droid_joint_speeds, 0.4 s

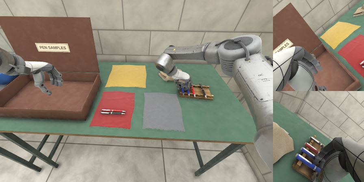R joints 86 43 -104 59 -104 101 -44, 675 -373 850, -6 -20 -98, -25 -95 21, 19, tips 16 33 134, 26 69 135, 7 68 135, -11 43 71. L joints 73 90 -63 116 -97 58 -146, 552 291 1033, 0 0 -100, -97 26 0, 39, tips 14 -23 134, 25 -78 136, 6 -78 135, -11 -79 131. Torso joints 667. Base. Camera 135 -9 1372, 72 -9 -69, -12 -99 0

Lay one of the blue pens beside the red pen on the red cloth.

[0.00, 0.00, 0.00, 0.00, 0.00, 0.00, 0.00, 0.94, 0.001, 0.008, 0.000, 0.000, -0.013, 0.000, 0.000, -0.012, 0.000, 0.000, 0.000, 0.000, 0.00, 0.00, 0.00, 0.00, 0.00, 0.00, 0.00, 0.62, 0.000, 0.000, 0.000, 0.000, 0.000, 0.000, 0.000, 0.000, 0.000, 0.000, 0.000, 0.000, 0.000, 0.000, 0.000, 0.000]
